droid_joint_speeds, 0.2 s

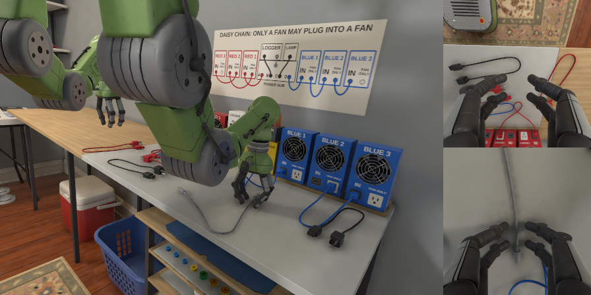R joints -13 10 16 80 131 133 41, 508 -102 15, 0 0 -100, -23 97 0, 26, tips 19 -21 147, 18 21 146, -18 21 147, -18 -21 146. L joints 44 -22 70 72 114 159 -21, 370 454 155, 9 0 -100, 0 100 0, 34, tips 18 25 147, 18 -25 147, -18 -25 147, -18 25 147. Torso joints 751. Base. Camera -83 -460 344, 75 62 -26, 65 -75 9

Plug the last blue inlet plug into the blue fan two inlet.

[0.00, 0.00, 0.00, 0.00, 0.00, 0.00, 0.00, 0.87, 0.000, 0.022, -0.002, 0.000, -0.021, 0.000, 0.000, -0.028, -0.002, 0.000, 0.026, 0.000, 0.00, 0.00, 0.00, 0.00, 0.00, 0.00, 0.00, 0.73, 0.000, 0.000, 0.000, 0.000, 0.000, 0.000, 0.000, 0.000, 0.000, 0.000, 0.000, 0.000, 0.000, 0.000, 0.000, 0.00]
